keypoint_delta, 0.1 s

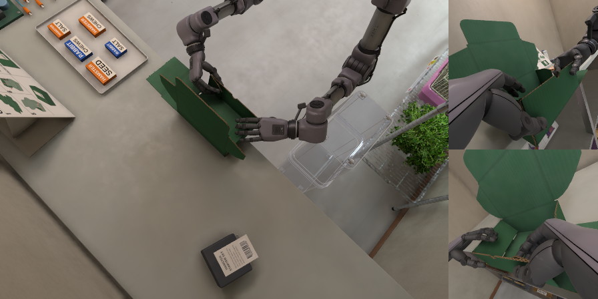R 115 1051 558, 80 39 -46, -52 8 -85, 11, tips 16 32 124, 21 59 126, 5 58 125, -12 56 122, -29 53 109. L 230 1063 429, -55 80 25, 84 52 18, 66, tips 36 -19 124, 25 -100 125, 5 -100 126, -16 -106 120, -42 -110 94. Base. Camera 1961, 13 95 30, 99 -13 0

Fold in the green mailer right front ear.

R492499503501501502496501495t500501499i500502500m500502501r500501500l500502500 L500505500509502505499501501t500500500i500500500m500501500r501508502l499501500 B500500500
